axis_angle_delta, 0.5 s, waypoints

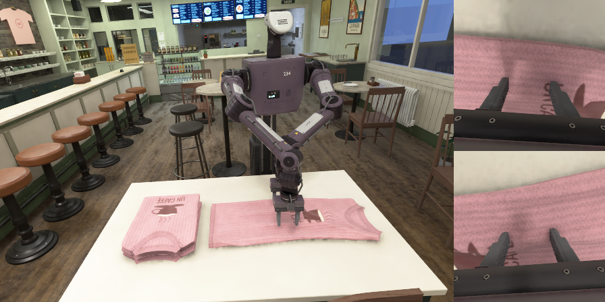R 570 -134 35, -2 0 -100, -24 -97 0, 60. L 445 -103 35, 5 -2 -100, 24 97 0, 61. Base. Camera 1340 -497 752, -90 16 -42, 20 98 -7

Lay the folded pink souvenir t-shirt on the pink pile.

right position: 0.0 0.0 -1.3; rotation: -0.66 -0.56 -0.50 0.1
left position: 0.0 0.0 -1.0
base: 0.0 0.0 0.0
